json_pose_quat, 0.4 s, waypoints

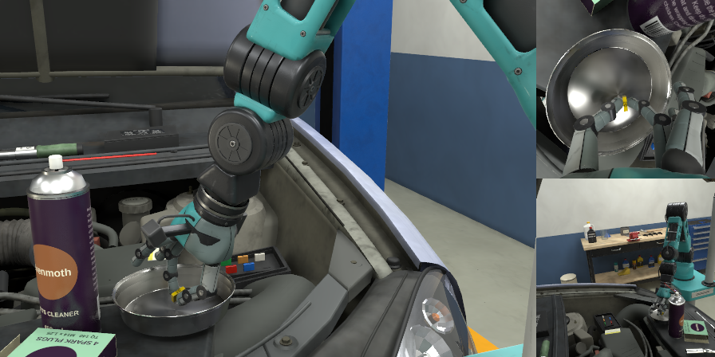R 370 337 917, 33 32 -89, 79 42 45, 3, tips 0 -11 121, 19 65 122, 0 8 123, -19 65 122. Camera -308 451 1240, 91 -31 -26, -32 -95 -1
{"arm": {"position": [0.370, 0.337, 0.917], "rotation": [0.062, 0.488, 0.840, 0.229], "gripper": 0.003, "thumb": [0.000, -0.011, 0.121], "index": [0.019, 0.065, 0.122], "middle": [0.000, 0.008, 0.123], "ring": [-0.019, 0.065, 0.122]}}

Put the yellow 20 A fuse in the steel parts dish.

{"arm": {"position": [0.368, 0.335, 0.923], "gripper": 0.034, "thumb": [0.000, -0.027, 0.122], "index": [0.019, 0.080, 0.113], "middle": [0.000, 0.025, 0.123], "ring": [-0.019, 0.080, 0.113]}}
